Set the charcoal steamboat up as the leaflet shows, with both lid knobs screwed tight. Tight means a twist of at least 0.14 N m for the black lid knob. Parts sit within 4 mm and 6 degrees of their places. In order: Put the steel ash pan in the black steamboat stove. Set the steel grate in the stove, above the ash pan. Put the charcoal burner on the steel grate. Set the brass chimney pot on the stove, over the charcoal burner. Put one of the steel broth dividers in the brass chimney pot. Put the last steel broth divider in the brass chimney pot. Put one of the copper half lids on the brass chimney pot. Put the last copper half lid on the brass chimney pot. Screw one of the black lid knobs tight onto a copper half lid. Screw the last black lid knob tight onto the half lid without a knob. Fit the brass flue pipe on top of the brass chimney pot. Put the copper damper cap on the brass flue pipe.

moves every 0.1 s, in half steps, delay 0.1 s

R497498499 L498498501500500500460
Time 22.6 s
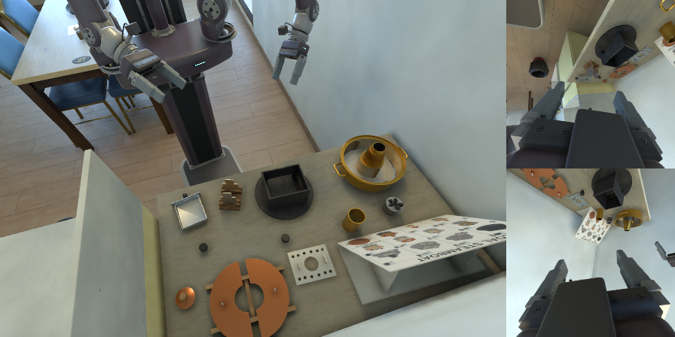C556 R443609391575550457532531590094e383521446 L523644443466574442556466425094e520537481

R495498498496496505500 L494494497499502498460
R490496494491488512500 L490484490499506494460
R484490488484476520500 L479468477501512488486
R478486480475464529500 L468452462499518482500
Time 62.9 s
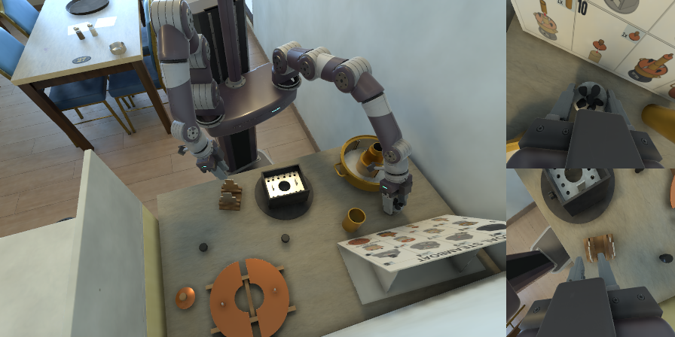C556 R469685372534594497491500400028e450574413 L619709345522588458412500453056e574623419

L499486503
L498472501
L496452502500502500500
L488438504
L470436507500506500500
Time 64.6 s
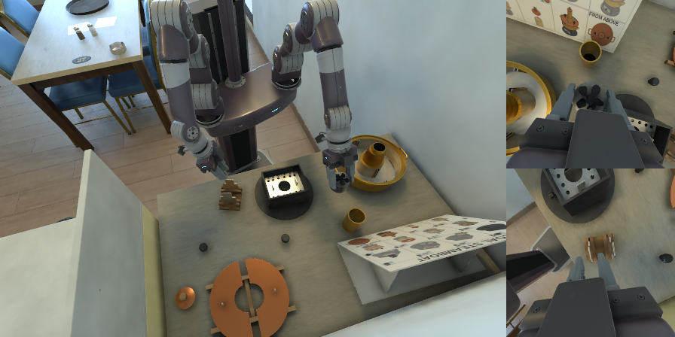C556 R469685372534594497491500400028e450574413 L562681357516588456406501466056e541584434

L395490525500506500500
L395494525500506500500
L398500525501508502500
L406512523501508502500
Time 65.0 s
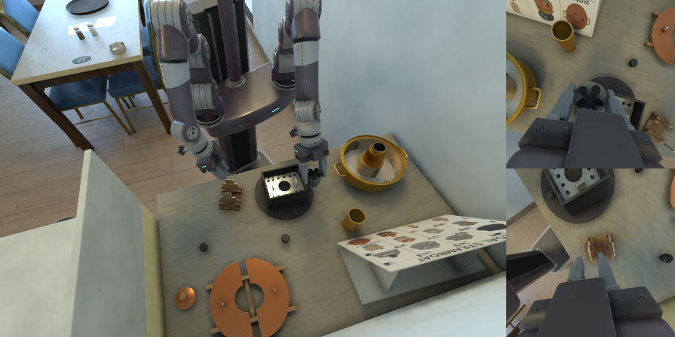C556 R469685372534594497491500400028e450574413 L537680363514588455404501471056e530581438

L417522522500508500500
L441532516498508501500
L465540510499508503500e485518481
L485536506e493518479
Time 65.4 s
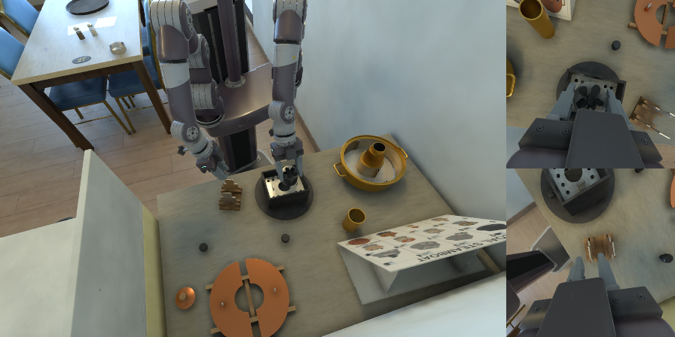C556 R469685372534594497491500400028e450574413 L523687366511588454403500477056e524584436

L497528504500502500500e494514485
L501514502e498508492
hold
hold
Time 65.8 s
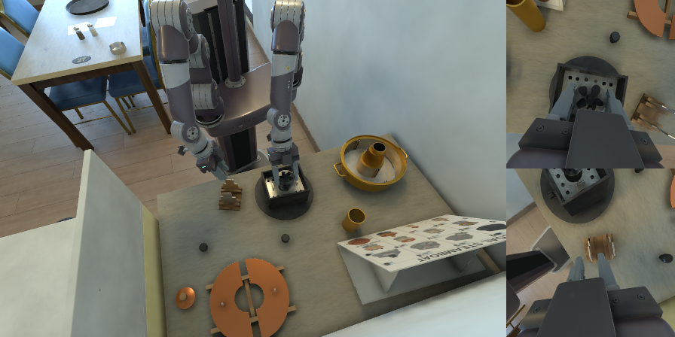C556 R469685372534594497491500400028e450574413 L523691366511588455403500478056e523586434

hold
hold
hold
L502498504
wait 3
L500498504
L500500504
L500502504
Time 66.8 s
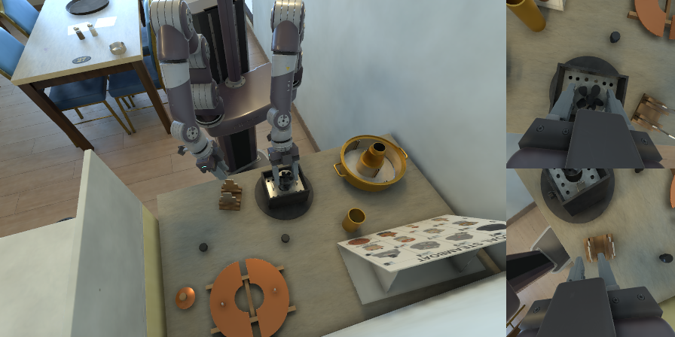C556 R469685372534594497491500400028e450574413 L523691366511588455403500478056e523586434

L499504507
L499506507
L498508505
L500508504
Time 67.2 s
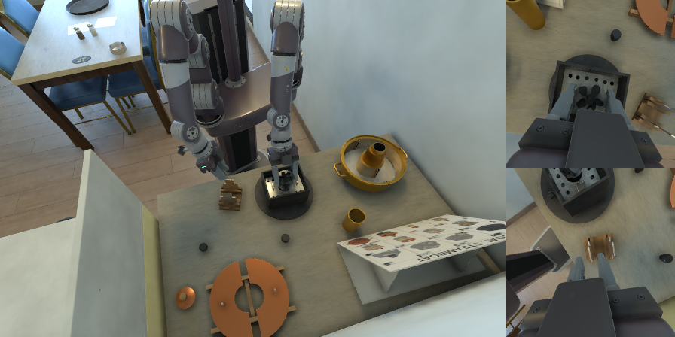C556 R469685372534594497491500400028e450574413 L523693367511588455403500478056e523587434

L501508502
L501508502
L501508502498500501500
L500508504
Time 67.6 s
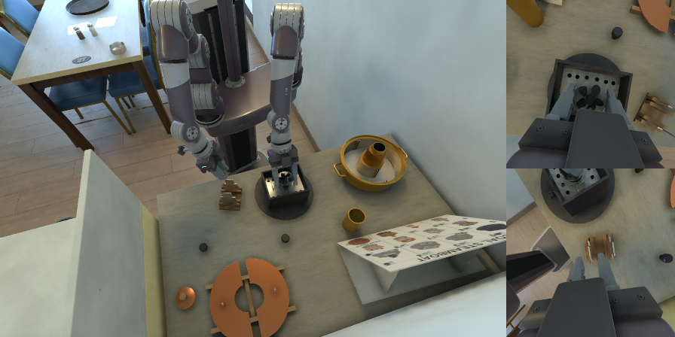C556 R469685372534594497491500400028e450574413 L523695367510588454403500478056e523589433

L500508504
L501508502
L501506502
L501498502
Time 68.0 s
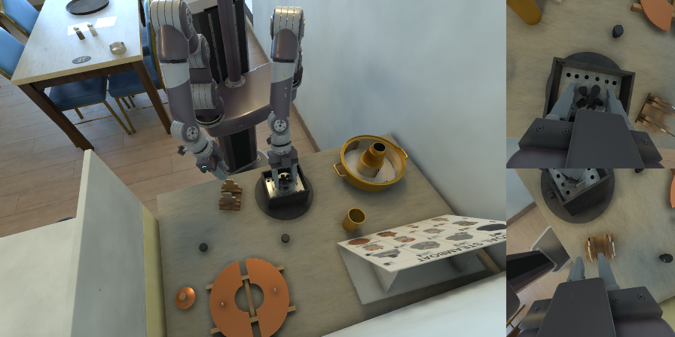C556 R469685372534594497491500400028e450574413 L522697367510588454403500478056e523591433

hold
hold
hold
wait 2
L502498504500500500513
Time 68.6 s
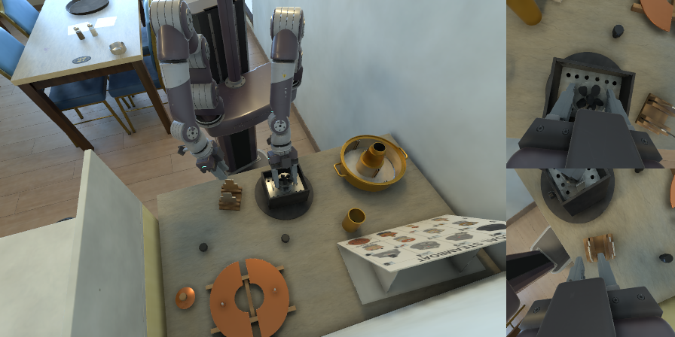C556 R469685372534594497491500400028e450574413 L522697367510588454403500478056e523591433

hold
hold
L500490504
L499476507
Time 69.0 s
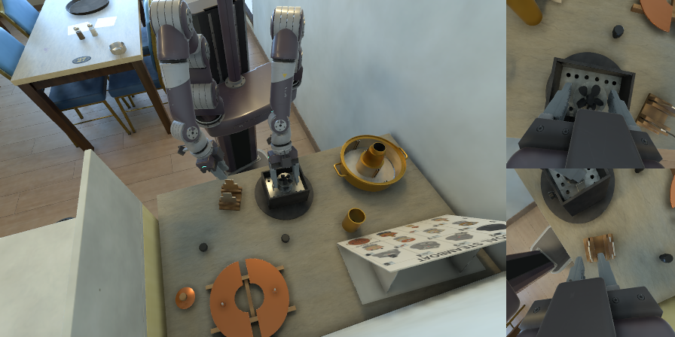C556 R469685372534594497491500400028e450574413 L523697367510588454403500478069e523590433

L499456510
L500440513
L517438518
L540444524502498499506
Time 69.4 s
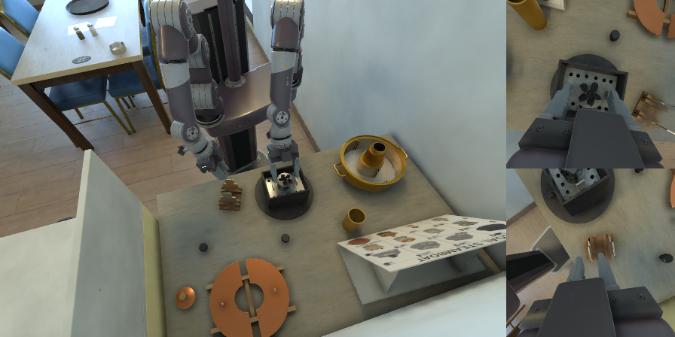C556 R469685372534594497491500400028e450574413 L523686369510588454403500478069e525581440

L569456527
L589466530500498500500
L601474532500498500500
L607482533
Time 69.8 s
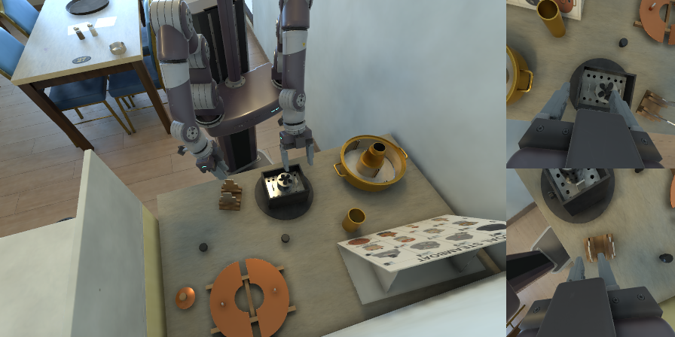C556 R469685372534594497491500400028e450574413 L541677376511588454403500476075e533575448

L606486532
L606486532500498500500
L606486532
L610488532
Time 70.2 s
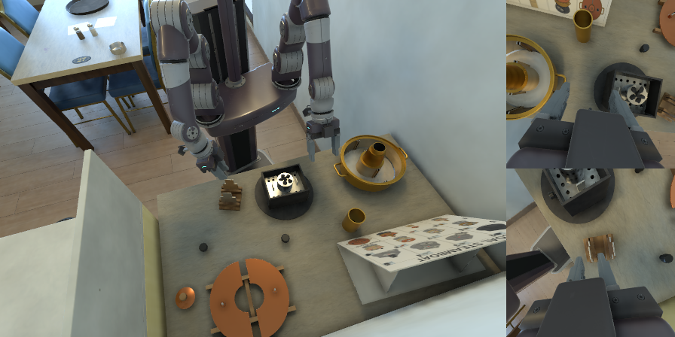C556 R469685372534594497491500400028e450574413 L561675381511588454403500475075e542573453

L608490532
L607488533500498500500
L607488533
L607490533
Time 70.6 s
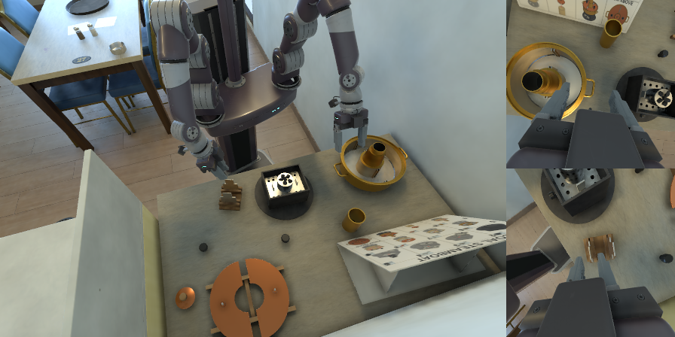C556 R469685372534594497491500400028e450574413 L587672389511588454403499475075e551574456

L601492532
L589492527
L568494520
L544496515501498497500
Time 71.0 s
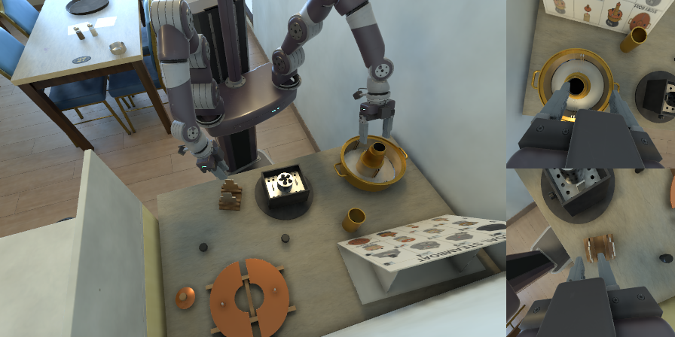C556 R469685372534594497491500400028e450574413 L604670394511588454403499475075e560576457

L520498507
L506498503
L501498502500498500500
hold
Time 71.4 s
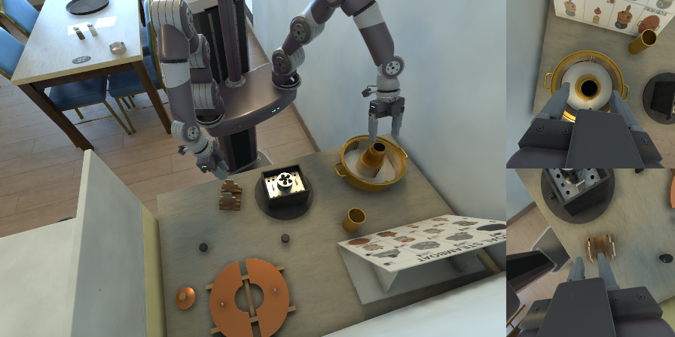C556 R469685372534594497491500400028e450574413 L608670395512588455403500474075e561577457

hold
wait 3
L496498502
hold
hold
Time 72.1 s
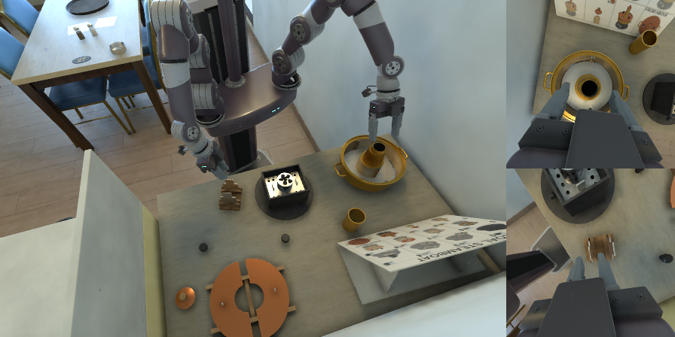C556 R469685372534594497491500400028e450574413 L608670395512588455404500474075e561577457

hold
L499510498
L499526494
L501546488
L501560486500498500500
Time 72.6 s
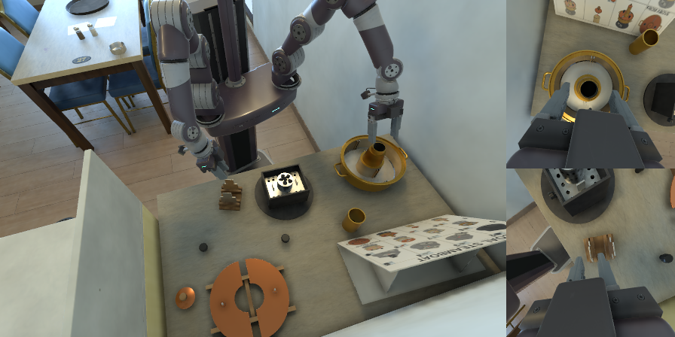C556 R469685372534594497491500400028e450574413 L608674393512588455404500474075e564579454

L501552488
L499534494
L498516501
hold
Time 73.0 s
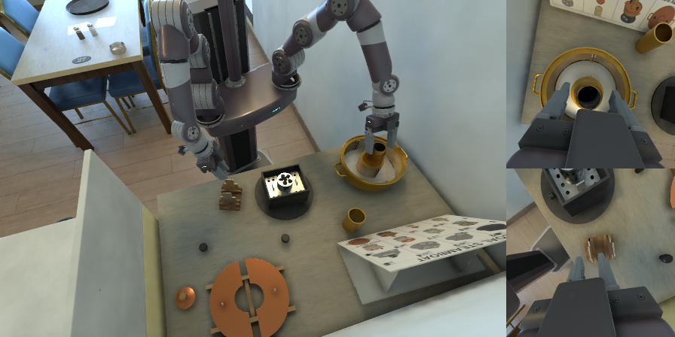C556 R469685372534594497491500400028e450574413 L609684391512589455404500473075e567584449

hold
L498498501499500498460
L498498501499500498460
L499498503500500500460
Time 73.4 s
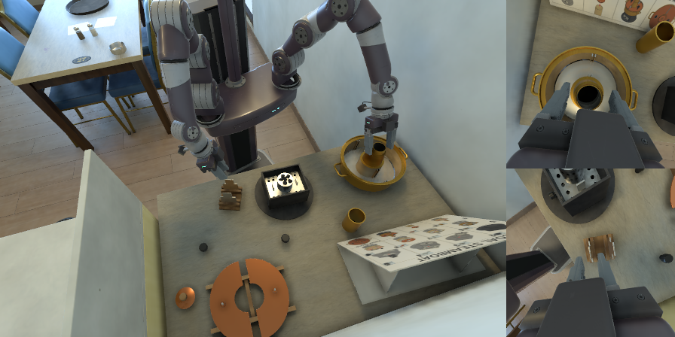C556 R469685372534594497491500400028e450574413 L609684391513588455404501473047e567583450

L498498501500500500490
L498498501500500500490
L498498501500500500490
hold
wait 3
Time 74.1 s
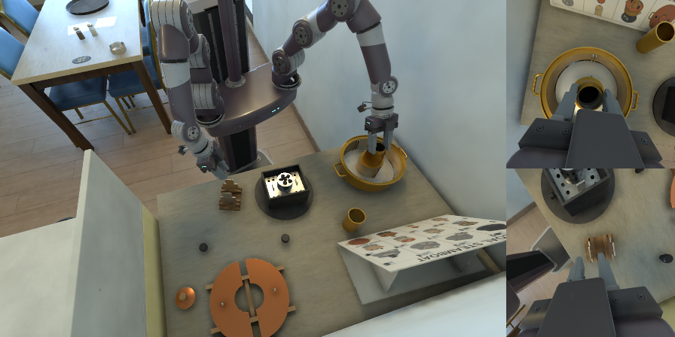C556 R469685372534594497491500400028e450574413 L609684391513588455404501473047e567584449

L498486501
L496470502
L493444499
L483426498
L458418493497502499500
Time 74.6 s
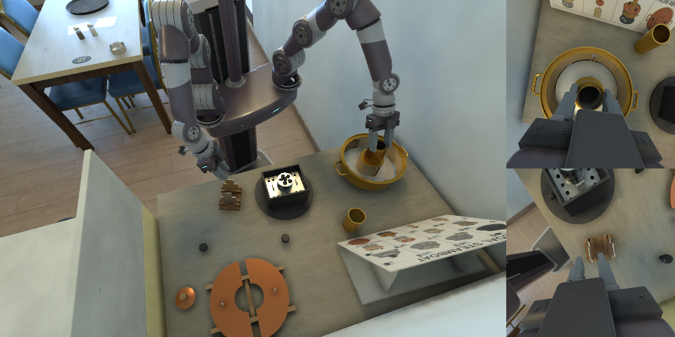C556 R469685372534594497491500400028e450574413 L607676391513589455404500473047e562579453

L435422485
L417432477500502500500
L407442475
L402444473
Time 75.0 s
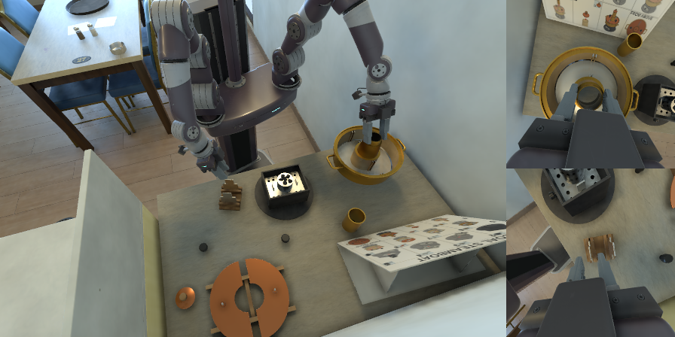C556 R469685372534594497491500400028e450574413 L593664387513589456404501473047e550573458

L400446474498504501500
L400450474
L400452474
L399452473
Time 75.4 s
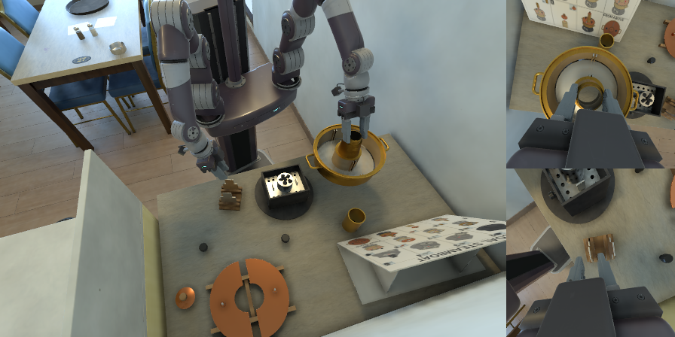C556 R469685372534594497491500400028e450574413 L569654381512589456403501474047e540570462

L399454473
L397458474
L396460472496504500500
L395466475
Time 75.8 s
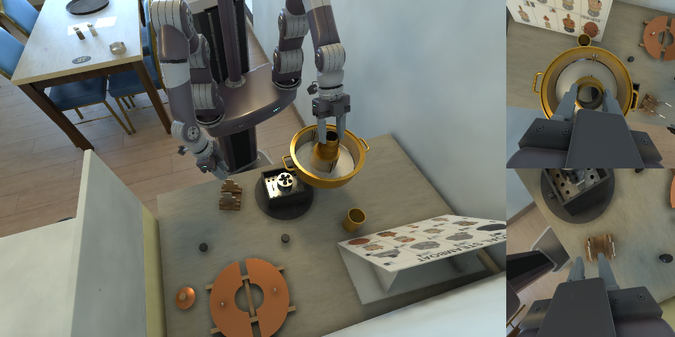C556 R469685372534594497491500400028e450574413 L548647374512589455403501475047e534569463

L395472475498504501500
L403484475
L412500477
L435518485496504502500
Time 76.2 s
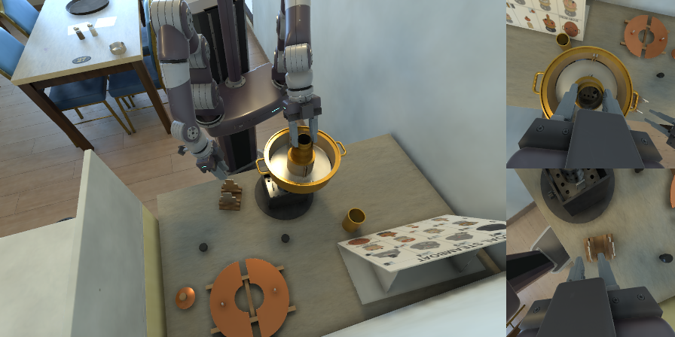C556 R469685372534594497491500400028e450574413 L529645369512589455403501476047e528571458

L460528494496506502500
L482528501
L495520503
L498508505
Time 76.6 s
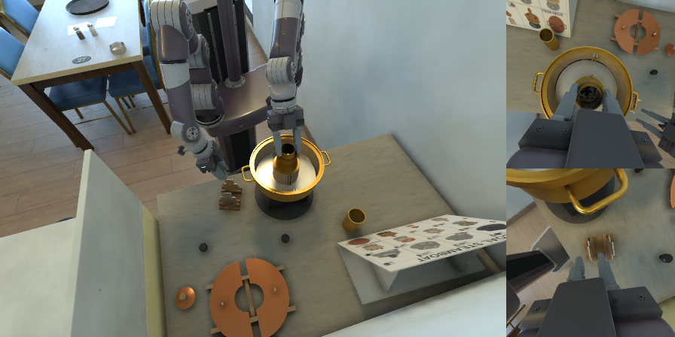C556 R469685372534594497491500400028e450574413 L522652367510588454402499478047e527572454

L498496505500500500500
hold
hold
hold
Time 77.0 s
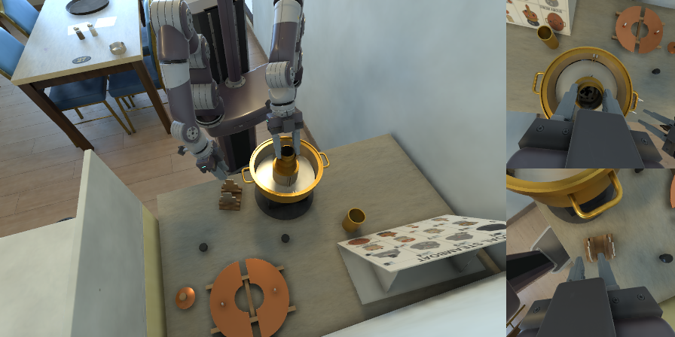C556 R469685372534594497491500400028e450574413 L522654367510588454402500478047e527572454

hold
L502492504
hold
L503490505
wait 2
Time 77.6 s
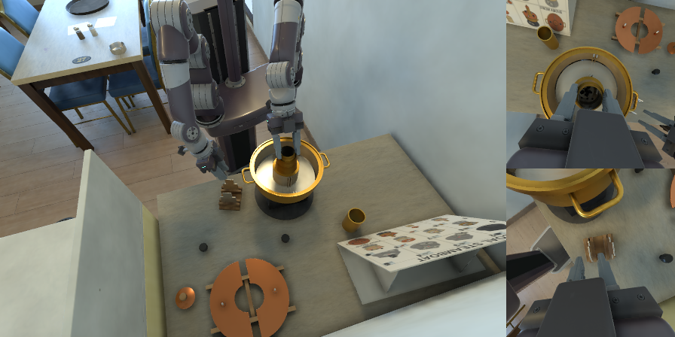C556 R469685372534594497491500400028e450574413 L522653367510588454402500478047e527572454

hold
hold
hold
L500492504
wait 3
L500494504
L500496504500496500500
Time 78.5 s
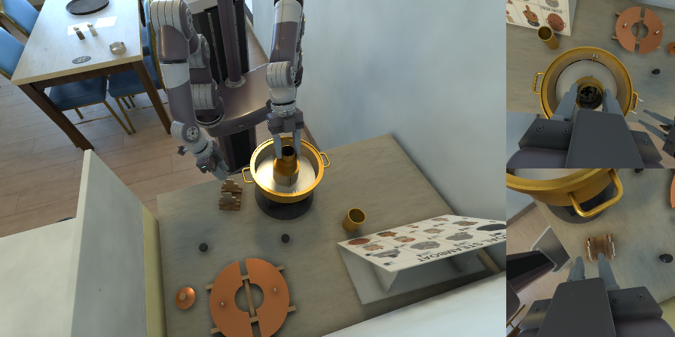C556 R469685372534594497491500400028e450574413 L522654367510588454402500478047e527572454

L501500506
L501502506500498500500
L500502504
L500500504
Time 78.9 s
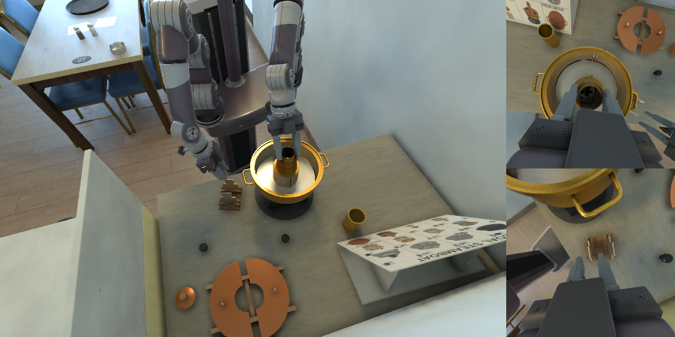C556 R469685372534594497491500400028e450574413 L522656367511589455403500476047e526573453

L500502504
L501502506
L500502504
L500502504
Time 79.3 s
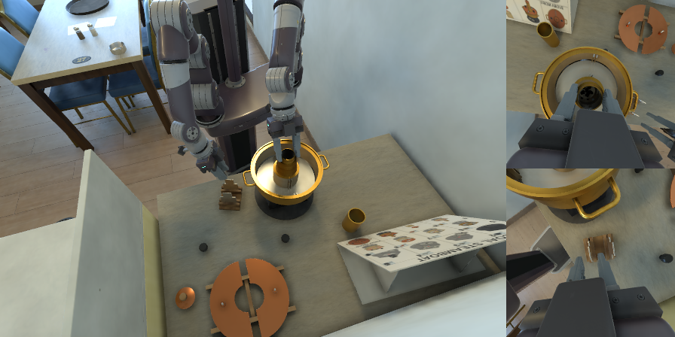C556 R469685372534594497491500400028e450574413 L522658367511589455403500476047e526573452

L500502504
L501502506
L499502507
L498502505
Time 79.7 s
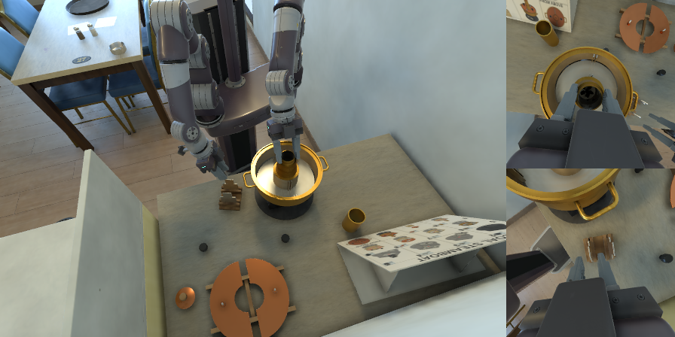C556 R469685372534594497491500400028e450574413 L522661367511589455403500476047e526574451

L500502504
L500502504
L500500504
L500500504
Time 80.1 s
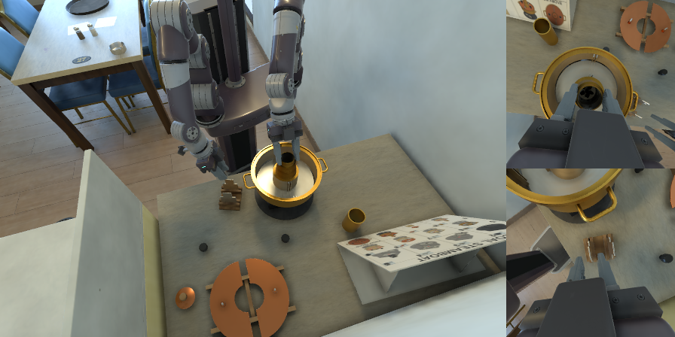C556 R469685372534594497491500400028e450574413 L522662367511589455403499476047e526574450

L500502504
L500492504
hold
hold
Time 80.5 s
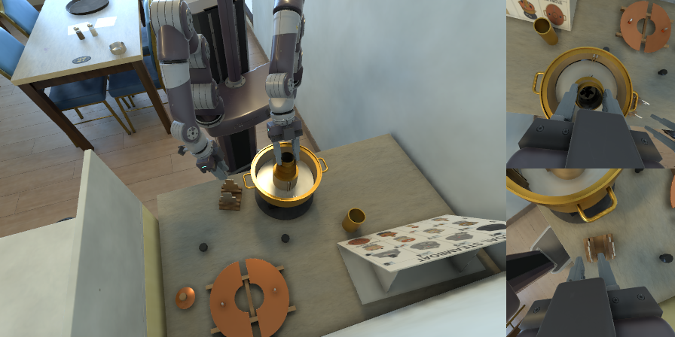C556 R469685372534594497491500400028e450574413 L522662367511589455403500476047e526574450

hold
hold
hold
L501498502500500500522
hold
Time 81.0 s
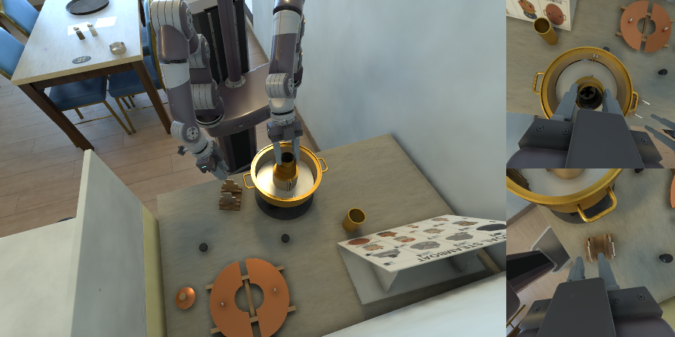C556 R469685372534594497491500400028e450574413 L522662367511589455403499476069e526574450

hold
hold
R503502501 L500496504
R506514503 L499486507
R511532503 L499470512
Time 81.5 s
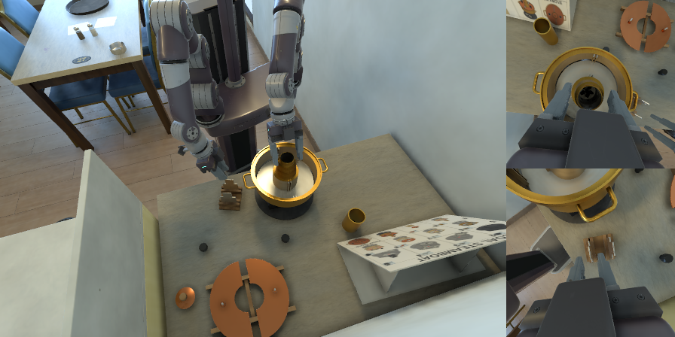C556 R469686372534594497491500400028e450574412 L522661367511589455403500476069e526574451

R515552503 L502456517
R516558505 L512452526
R512548505500502500500 L531458540
R506528503500502500472 L550470555
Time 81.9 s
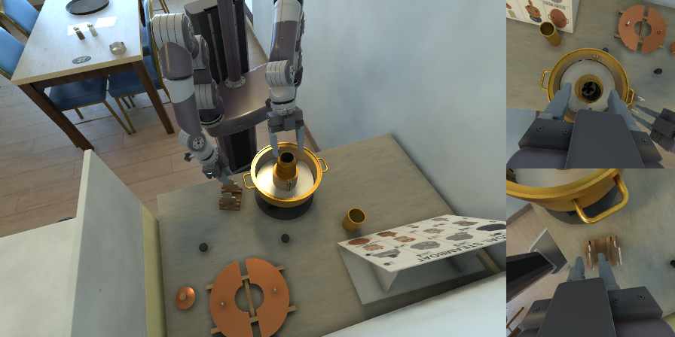C556 R472698372534594497491500400028e451581403 L525651373511589455403500476069e528570460

R502510504 L565484565
L573492572
L577496575
L575500571
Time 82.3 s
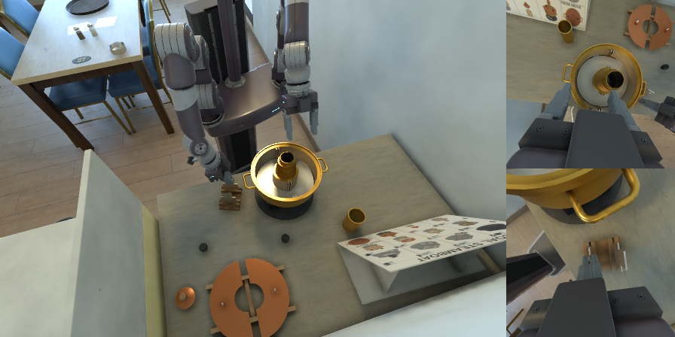C556 R472700373534594497490500400002e451582402 L538649386511588454403499476069e532567475

L570502562
L560502552
L541502537
L523502522
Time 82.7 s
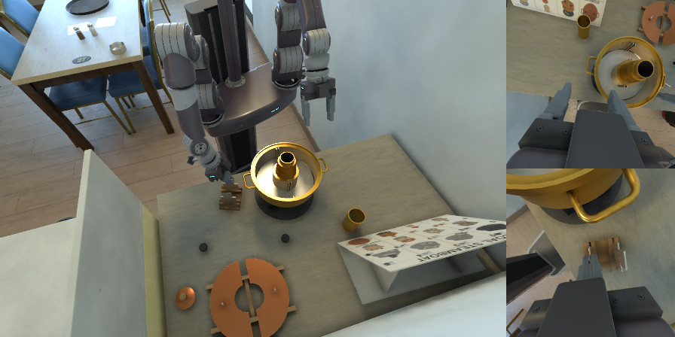C556 R472700373534594497490500400002e451582402 L551650398511588454403499476069e531567483

L512502509500500500500
hold
hold
hold
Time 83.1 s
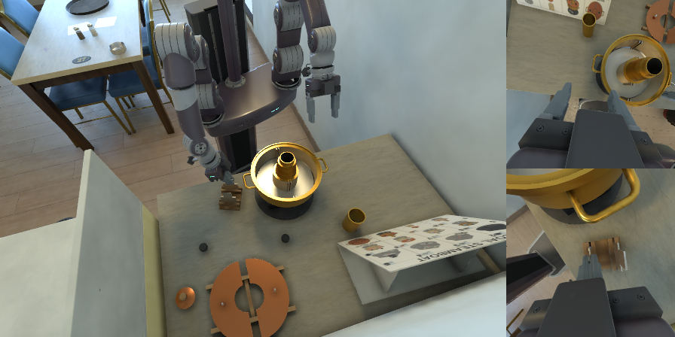C556 R472700373534594497490500400002e451582402 L553650399511588455403499476069e531567484

hold
hold
R503498501
L500500500
